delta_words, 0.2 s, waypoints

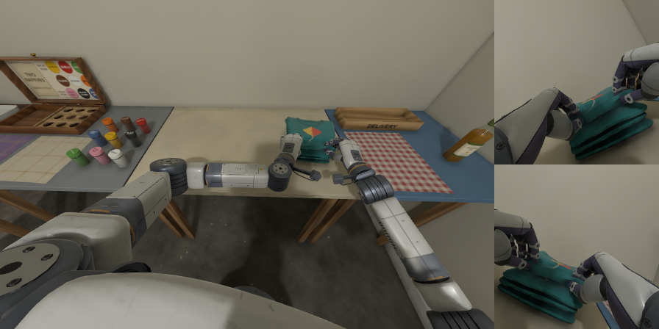R 317 440 474, -21 63 75, 11 -75 66, 0, tips 20 45 122, 21 61 126, 3 58 125, -13 53 122, -28 55 109. L 206 441 494, 43 64 64, -12 74 -66, 0, tips 15 -44 122, 19 -60 126, 4 -58 125, -12 -53 122, -28 -55 109. Base. Camera 512, 0 75 67, 100 0 0

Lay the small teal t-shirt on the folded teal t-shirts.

R right 0t495495501i499496499m501501500r500507499l500506500 L right 0t501505501i501502499m500499499r500493500l500494500
